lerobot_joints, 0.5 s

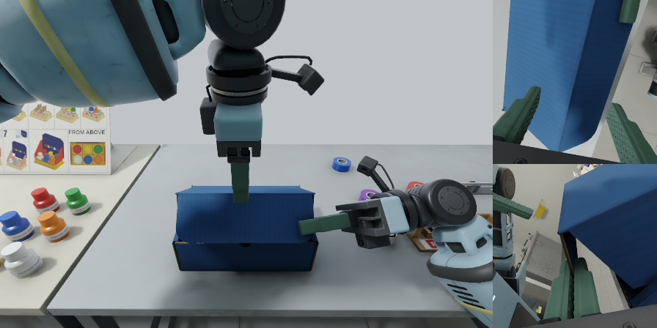R joints 72 35 -23 107 120 -71 -5, 484 -94 932, -12 99 -12, 70 0 -71, 2. L joints 147 12 -84 84 105 -101 -15, 513 7 1010, 11 0 -99, -99 0 -11, 70. Torso joints 276. Base. Head 0 32. Camera 242 0 1198, 85 0 -53, 0 -100 0
{"right_j1.pos": 72.0, "right_j2.pos": 34.8, "right_j3.pos": -23.4, "right_j4.pos": 107.1, "right_j5.pos": 119.6, "right_j6.pos": -70.8, "right_j7.pos": -5.5, "right_grip.pos": 2, "left_j1.pos": 147.3, "left_j2.pos": 11.8, "left_j3.pos": -83.5, "left_j4.pos": 84.4, "left_j5.pos": 104.7, "left_j6.pos": -100.6, "left_j7.pos": -15.3, "left_grip.pos": 63, "t1.pos": 276.0, "forward.pos": 0.0, "left.pos": 0.0, "turn_left.pos": 0.0, "pan.pos": 0.1, "tilt.pos": 32.1}

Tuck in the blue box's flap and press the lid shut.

{"right_j1.pos": 72.2, "right_j2.pos": 35.0, "right_j3.pos": -23.5, "right_j4.pos": 107.2, "right_j5.pos": 119.4, "right_j6.pos": -71.0, "right_j7.pos": -5.3, "right_grip.pos": 3, "left_j1.pos": 143.1, "left_j2.pos": 12.5, "left_j3.pos": -85.7, "left_j4.pos": 89.3, "left_j5.pos": 99.7, "left_j6.pos": -96.3, "left_j7.pos": -12.2, "left_grip.pos": 63, "t1.pos": 275.9, "forward.pos": 0.2, "left.pos": -0.1, "turn_left.pos": 0.0, "pan.pos": 0.0, "tilt.pos": 32.1}
